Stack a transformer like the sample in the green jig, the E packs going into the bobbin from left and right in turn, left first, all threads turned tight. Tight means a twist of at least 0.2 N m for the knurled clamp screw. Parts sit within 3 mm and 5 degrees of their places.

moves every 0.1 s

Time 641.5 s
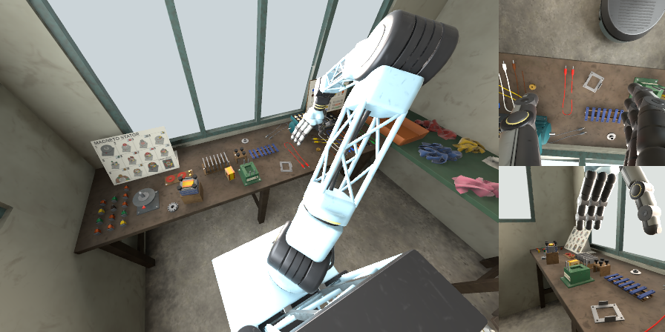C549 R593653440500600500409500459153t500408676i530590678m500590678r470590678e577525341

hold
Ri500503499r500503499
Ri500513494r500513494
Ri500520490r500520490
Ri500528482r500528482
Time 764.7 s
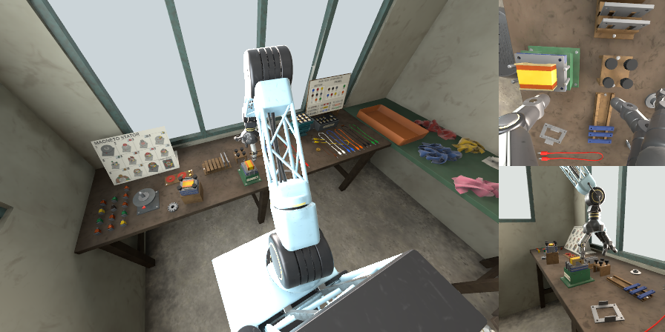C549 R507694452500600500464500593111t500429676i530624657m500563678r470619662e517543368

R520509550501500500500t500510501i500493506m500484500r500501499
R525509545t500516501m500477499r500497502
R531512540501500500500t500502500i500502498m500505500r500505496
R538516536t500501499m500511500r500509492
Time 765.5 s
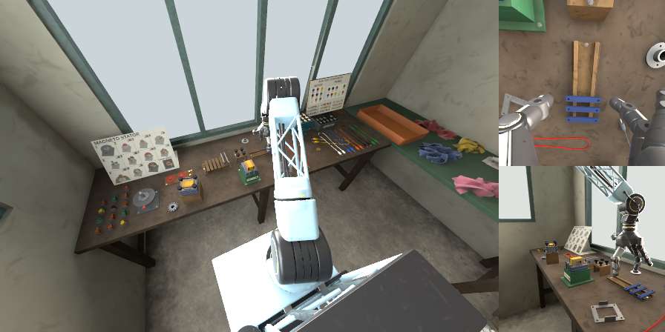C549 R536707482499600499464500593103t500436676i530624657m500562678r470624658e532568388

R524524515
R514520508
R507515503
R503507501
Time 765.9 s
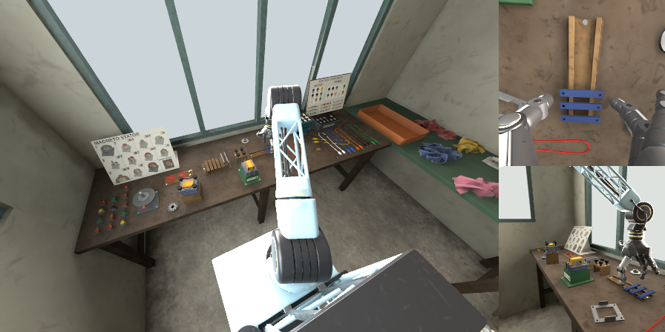C549 R541715486499600500464500593103t500436676i530624657m500562678r470625657e537577392

hold
hold
R499500500
hold
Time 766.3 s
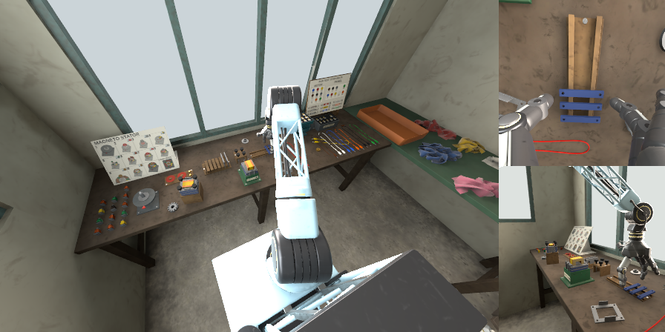C549 R541715486500600500464500593103t500436676i530624657m500562678r470625657e537577392

hold
hold
R500503500
R500507500
R499513500
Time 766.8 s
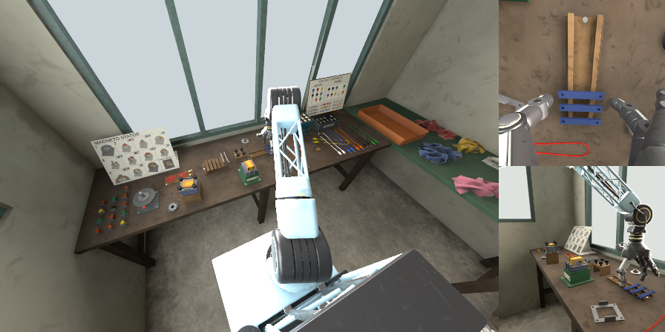C549 R541717486500600500464500593103t500436676i530624657m500562678r470625657e537578393

R499516501
R499514501
R499510500t500503500m500498500
Rt500507500m500495500
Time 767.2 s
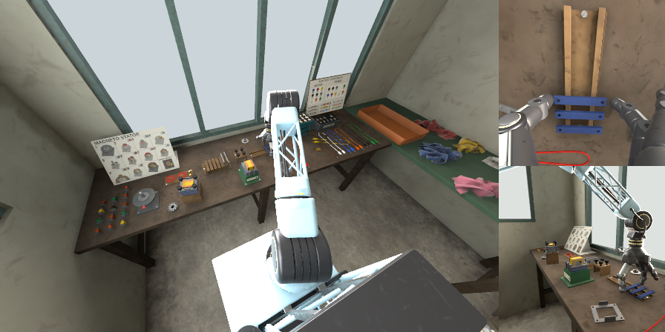C549 R541723486500600500464500593102t500437676i530624657m500562678r470625657e537582394

Rt500506500
R500500500t500504500m500495500
Rm500495500
Rt500498500m500498500
Rt500502500i500497503m500492500r500497503
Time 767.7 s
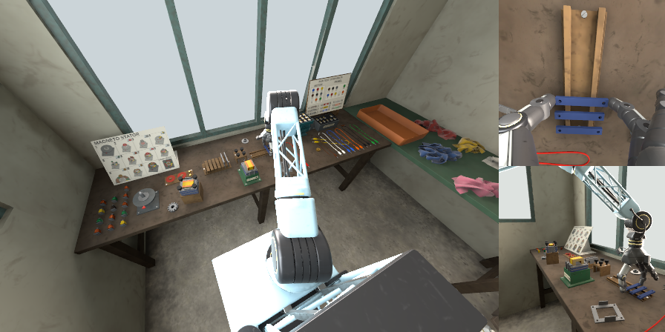C549 R541723486500600500464500593094t500440676i530624657m500557678r470625657e537582394

Rt500507501i500493506m500487500r500493506
Rt500509500m500485499
Rt500512500i500492506m500484499r500492506
R500497500i500492506r500492506
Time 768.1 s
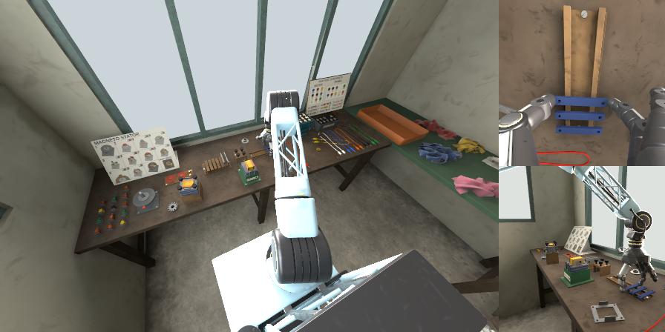C549 R541723486500600500464500593091t500441676i530618663m500555678r470618663e536582394

R500493499t500512500i500492506r500492506
R498484498i500492505r500492505
R494476495i500492505r500492505
R484471490i500492505r500492505
